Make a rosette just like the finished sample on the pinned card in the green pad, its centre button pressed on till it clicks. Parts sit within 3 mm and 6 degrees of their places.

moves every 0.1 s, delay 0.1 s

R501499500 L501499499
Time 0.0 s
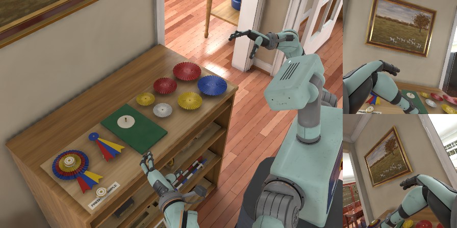C547 R564694514430518431431459560081t513490603i518589604m503590605e651758536 L496703392518538591589534468081t513510603i518411604m503411605e542743300

R501499500 B504501494
L501498500 B514503480
B524505466
B527506461
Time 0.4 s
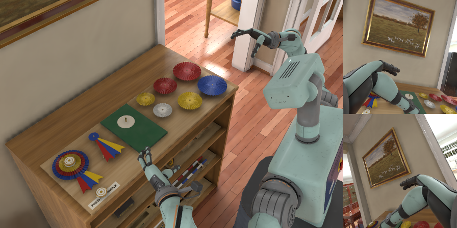C547 R566694519426518435435458563081t513490603i518589604m503590605e653758536 L491702400523538590587534463081t513510603i518411604m503411605e531743307

B522505468
B511502484
hold
hold
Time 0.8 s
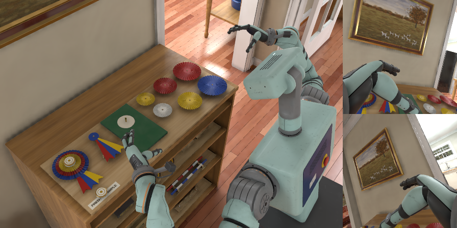C547 R564695525422518440438459567081t513490603i518589604m503590605e655758536 L482703411528538588585533458081t513510603i518411604m503411605e520743314

hold
hold
hold
hold
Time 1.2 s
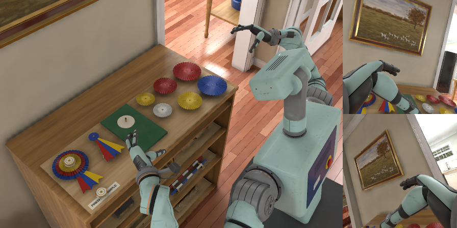C547 R566694525422518440438459567081t513490603i518589604m503590605e655758536 L484703410528538588584534458081t513510603i518411604m503411605e520743314

hold
hold
hold
hold
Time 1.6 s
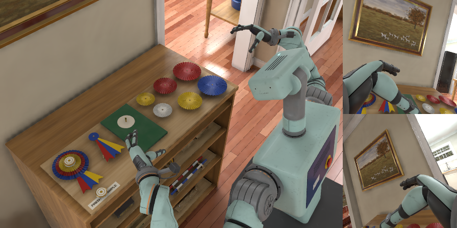C547 R566694524422518440438459567081t513490603i518589604m503590605e655758536 L484702410528538588584534458081t513510603i518411604m503411605e520743314

L497501499500499500500
L491506497499496500500e499510503
L481513494499491500500e497520509
L471521493498487499500e496529514
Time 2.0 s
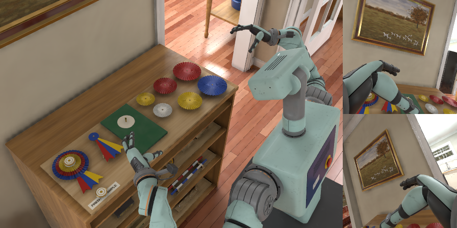C547 R566694525422518440438459567081t513490603i518589604m503590605e655758536 L481705409524539589586533462081t513510603i518411604m503411605e520745315

L462529494498484497500e494537523
L455535497498480496500e491543532
L451541503497477494500e488546543
L450543513498475491500e486546555
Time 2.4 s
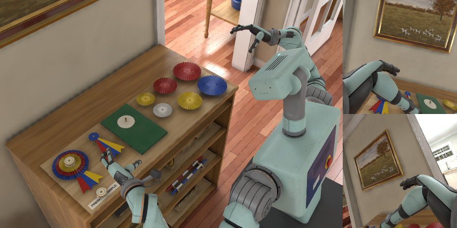C547 R566694524422518440438459567081t513490603i518589604m503590605e655758536 L462719407503540591595528485081t513510603i518411604m503410605e517761324

L454540524498474490500e485541567
L462534535499474490500e485535577
L473523546500474491500e486526585
L485511552500475493500e490515588
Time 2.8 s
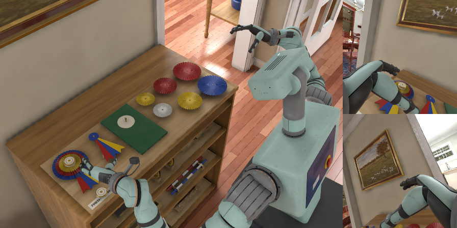C547 R565694524422518440438459567081t513490603i518589604m503590605e655758536 L442736419476543587597513520081t513510603i518411604m503410605e510779352

L496501552499475495500e496505586
L506495546499476495500e502499580
L515493536498477496500
L519492527497479497500
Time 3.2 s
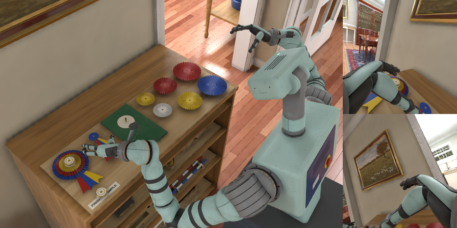C547 R566694525422518440438459567081t513490603i518589604m503590605e655758536 L440737440451547574585505553081t513510603i518411604m503410605e508782388

L520491518498481498500
L518491511499486499500
L512493506499491500500
L505496502
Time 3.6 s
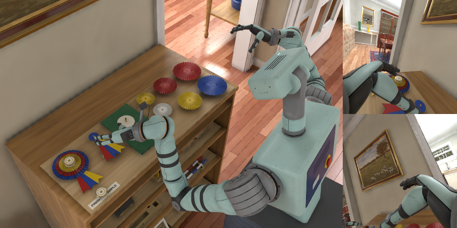C547 R566694525422518440438459567081t513490603i518589604m503590605e655758536 L447734448435550558568505573081t513510603i518411604m503410605e513779410

hold
hold
hold
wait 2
L501498498
